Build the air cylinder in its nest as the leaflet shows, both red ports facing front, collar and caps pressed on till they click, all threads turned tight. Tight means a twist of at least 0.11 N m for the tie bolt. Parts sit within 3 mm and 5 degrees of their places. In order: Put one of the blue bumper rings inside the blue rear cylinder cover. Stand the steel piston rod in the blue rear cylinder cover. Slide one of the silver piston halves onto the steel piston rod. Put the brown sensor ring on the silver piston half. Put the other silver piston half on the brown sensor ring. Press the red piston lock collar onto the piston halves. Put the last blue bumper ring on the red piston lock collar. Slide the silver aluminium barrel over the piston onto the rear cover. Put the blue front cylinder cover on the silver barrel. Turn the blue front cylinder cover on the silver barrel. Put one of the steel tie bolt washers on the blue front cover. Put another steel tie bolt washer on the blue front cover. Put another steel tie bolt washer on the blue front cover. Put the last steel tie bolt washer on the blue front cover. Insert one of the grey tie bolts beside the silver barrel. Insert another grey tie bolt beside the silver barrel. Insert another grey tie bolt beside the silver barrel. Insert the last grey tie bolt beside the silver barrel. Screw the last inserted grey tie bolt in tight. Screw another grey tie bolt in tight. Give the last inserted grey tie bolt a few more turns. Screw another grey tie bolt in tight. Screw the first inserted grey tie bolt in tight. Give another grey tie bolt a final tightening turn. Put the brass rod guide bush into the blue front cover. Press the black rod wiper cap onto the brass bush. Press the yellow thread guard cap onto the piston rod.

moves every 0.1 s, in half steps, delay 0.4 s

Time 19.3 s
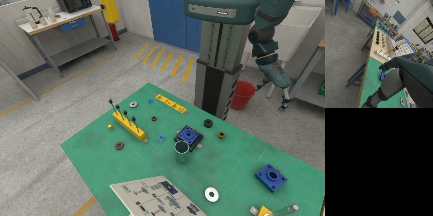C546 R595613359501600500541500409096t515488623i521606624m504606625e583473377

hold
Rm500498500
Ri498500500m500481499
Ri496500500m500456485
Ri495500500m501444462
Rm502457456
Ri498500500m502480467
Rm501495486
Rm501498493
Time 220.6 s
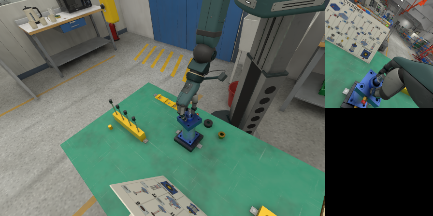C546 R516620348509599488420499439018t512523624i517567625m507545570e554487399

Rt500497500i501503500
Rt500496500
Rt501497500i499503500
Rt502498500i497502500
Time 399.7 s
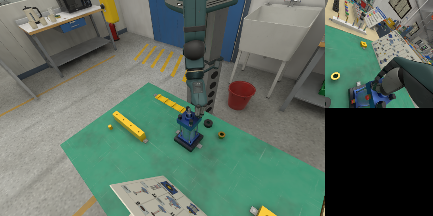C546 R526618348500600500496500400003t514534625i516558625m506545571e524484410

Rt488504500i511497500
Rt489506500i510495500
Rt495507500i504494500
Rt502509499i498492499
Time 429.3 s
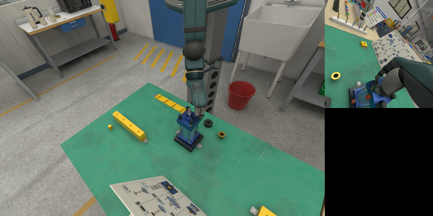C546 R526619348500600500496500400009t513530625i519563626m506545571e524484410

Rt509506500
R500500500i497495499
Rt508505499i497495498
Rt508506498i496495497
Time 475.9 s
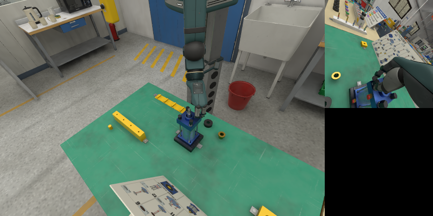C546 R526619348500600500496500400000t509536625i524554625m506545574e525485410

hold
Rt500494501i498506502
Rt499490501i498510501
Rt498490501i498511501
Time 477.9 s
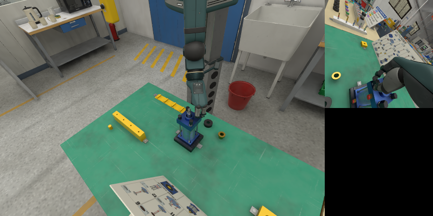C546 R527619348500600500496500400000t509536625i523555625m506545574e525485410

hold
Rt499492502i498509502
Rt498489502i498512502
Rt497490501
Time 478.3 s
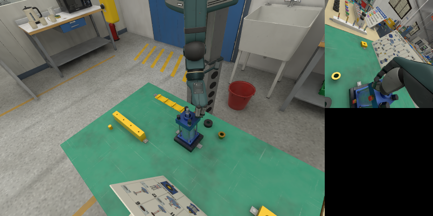C546 R527619348500600500496500400000t517538623i518554624m506545574e525485410

Rt492496500i504504500
R502500500t488501500i510499500
Rt486505500i512495500
Rt491507500i509493500
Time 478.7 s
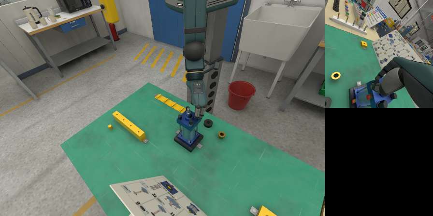C546 R526619348500600500496500400007t517531624i516562626m506545574e524485410

Rt498508499i503492499
Rt505510499i497491498
Rt508510499i495490497
Rt508505500i496494499
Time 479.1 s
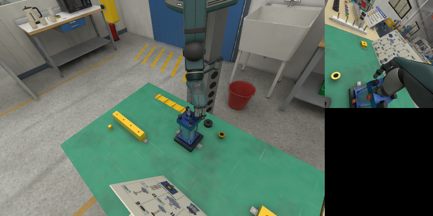C546 R526619348500600500496500400007t504531625i526561626m506545574e524485410

Ri497496499
Rt508504499i496497498
Rt508505498i496497498
R498500500t508506498i496497498
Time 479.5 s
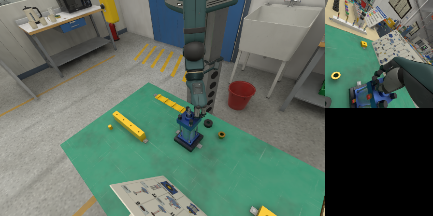C546 R526619348500600500496500400000t505538624i526553625m506545574e524485410

Rt507506497i496496498
R494500500t507506497i496496498
Rt506507497i496495498
Rt504506498
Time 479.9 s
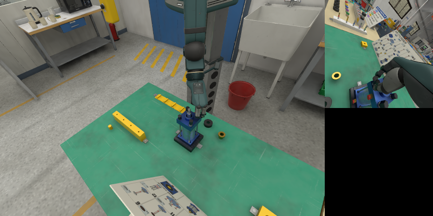C546 R527619348500600500496500400000t510536625i522555625m506545574e525485410

Rt499494501i498507501
Rt498490501i498511502
Rt498490501i498512502
Rt494495501i502506501
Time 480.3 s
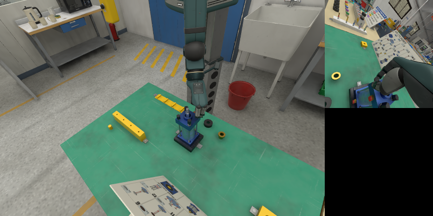C546 R527619348500600500496500400000t518538623i517553624m506545574e525485410

R502500500t490500500i508500500
Rt486504500i512496500
Rt488506500i511494500
Rt495507500i505493500
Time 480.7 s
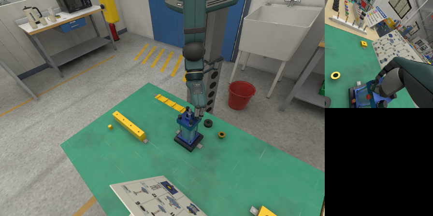C546 R526619348500600500496500400010t517530624i515563626m506545574e524485410

Rt503509500i499491499
Rt508510499i495490498
Rt509506500
Ri497496498
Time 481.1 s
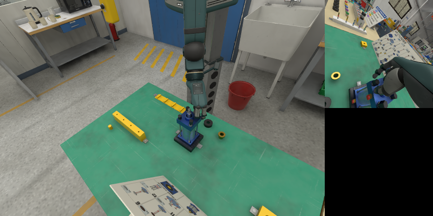C546 R526619348500600500496500400005t502533624i528560626m506545574e524485410

Rt508504499i497496498
Rt507505498i496497498
Rt507506497i496497498
Rt507506497i495496498
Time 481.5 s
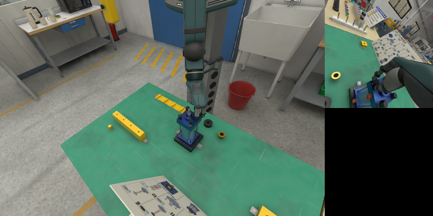C546 R526620348500600500496500400000t505538625i525553626m506545574e524485410

R496498500t507506498i495496498
Rt507506498
hold
Rt500495501i498506502
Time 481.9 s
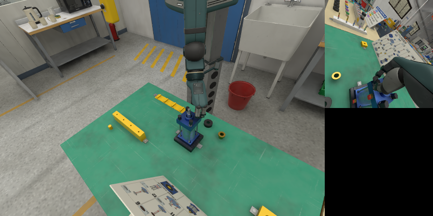C546 R527620348500600500496500400000t510536625i522555625m506545574e525485410

Rt498492501i498509502
Rt498490501i498511502
Rt496494500i501506500
Rt492498500i506502500
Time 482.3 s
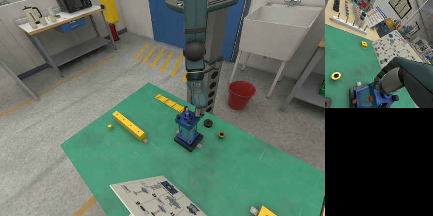C546 R527619348500600500496500400000t518538623i517553624m506545574e525485410

Rt488503500i511498500
R502500500t487506500i512494500
Rt492507499i507493499
Rt499508500i500492499
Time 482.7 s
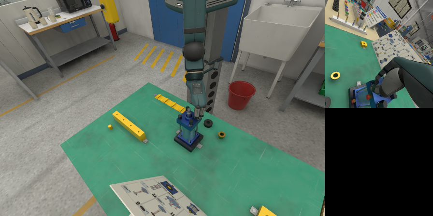C546 R526619348500600500496500400011t516529624i516564626m506545574e524485410

Rt506509499i496491498
Rt508510499i495491498
Rt508505499i496495498
R500500500t508504499
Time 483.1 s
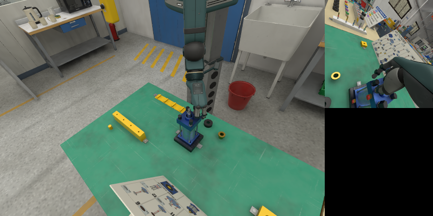C546 R526619348500600500496500400002t502534624i529558626m506545574e524485410

Rt508504499i497497498
Rt508505498i497497498
Rt507506498i496497498
Rt507506497i495496498
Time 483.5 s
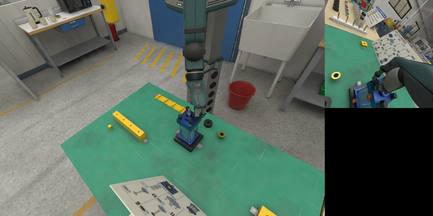C546 R526619348500600500496500400000t505537624i524554625m506545574e524485410

R496500500t507506498
R494500500i496495499
Rt503505498i498496499
Rt499494501i498508502
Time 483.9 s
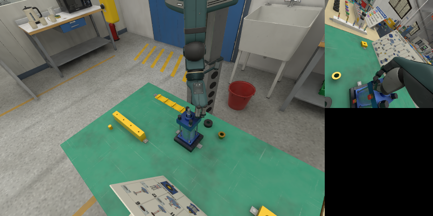C546 R527619348500600500496500400000t511536624i521555625m506545574e525485410

Rt498490501i498512502
Rt497490501
Rt493495500i504505500
R500500502t489500500i509499500
